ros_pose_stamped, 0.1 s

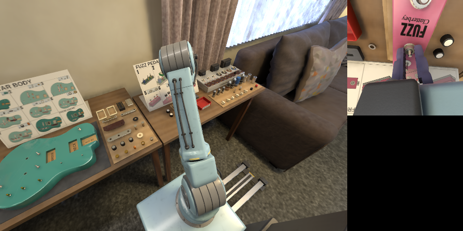R 521 -263 867, 0 1 -100, -34 94 1, 15. Camera 7 142 1446, 58 -37 -73, -54 -84 0
pose: {position: {x: 0.5211, y: -0.2630, z: 0.8667}, orientation: {x: 0.172, y: -0.985, z: -0.003, w: 0.000}}
gripper: {position: 0.0151}

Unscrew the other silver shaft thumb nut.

pose: {position: {x: 0.5236, y: -0.2610, z: 0.8667}, orientation: {x: 0.389, y: -0.921, z: -0.002, w: 0.001}}
gripper: {position: 0.0004}
